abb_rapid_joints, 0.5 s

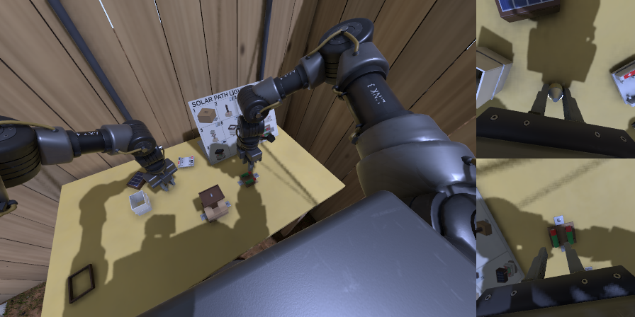R joints 106 29 -126 113 -59 2 75, 477 -229 87, 0 0 -100, -100 -10 0, 34. L joints 93 7 -123 81 -58 8 13, 557 104 20, 0 0 -100, 46 -89 0, 27. Torso joints 781. Base. Camera 120 -31 622, 58 -25 -77, -40 -92 0
T_ROB_R: MoveAbsJ [105.8,28.6,-126.1,112.9,-58.6,2.3,75.1], vmax, fine, tool0;
T_ROB_R: g_MoveTo 33.7;
T_ROB_L: MoveAbsJ [93.4,6.6,-123.2,80.7,-58.2,8.3,12.7], vmax, fine, tool0;
T_ROB_L: g_MoveTo 27.3;
Set_torso [781.0];
Set_base [0.0,0.0,0.0];

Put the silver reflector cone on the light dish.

T_ROB_R: MoveAbsJ [105.8,28.6,-126.1,113.0,-58.6,2.3,75.1], vmax, fine, tool0;
T_ROB_L: MoveAbsJ [95.2,6.9,-121.7,83.1,-59.8,8.7,16.3], vmax, fine, tool0;
T_ROB_L: g_MoveTo 0.0;
